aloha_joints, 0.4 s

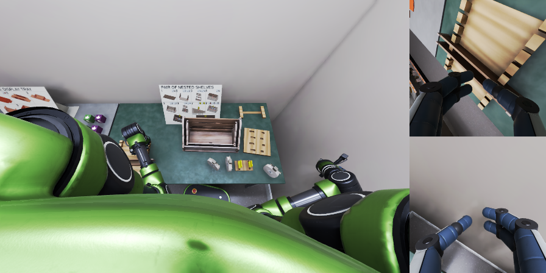R joints 55 -11 126 30 -81 58, 370 -573 270, 34 -72 -61, -66 -64 39, 16, tips 0 -17 145, 12 16 146, -12 16 146. L joints 41 -11 110 4 -99 85, 273 488 121, -34 49 -81, 48 -65 -59, 14, tips 0 16 145, 12 -15 147, -12 -15 146. Torso joints 758. Base. Camera 91 13 941, 41 9 -91, 21 -98 0
[0.721, -0.191, 1.928, 0.069, -1.726, 1.489, 0.11, 0.000, 0.016, 0.145, 0.012, -0.015, 0.147, -0.012, -0.015, 0.146, 0.964, -0.200, 2.203, 0.517, -1.411, 1.010, 0.13, 0.000, -0.017, 0.145, 0.012, 0.016, 0.146, -0.012, 0.016, 0.146, 0.758, 0.000, 0.000, 0.000]

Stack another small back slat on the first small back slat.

[1.095, -0.169, 1.887, 0.373, -1.558, 1.749, 0.12, 0.000, 0.017, 0.146, 0.012, -0.015, 0.147, -0.012, -0.015, 0.147, 0.964, -0.200, 2.203, 0.516, -1.411, 1.011, 0.13, 0.000, -0.017, 0.146, 0.012, 0.015, 0.146, -0.012, 0.016, 0.146, 0.757, 0.000, 0.000, 0.001]
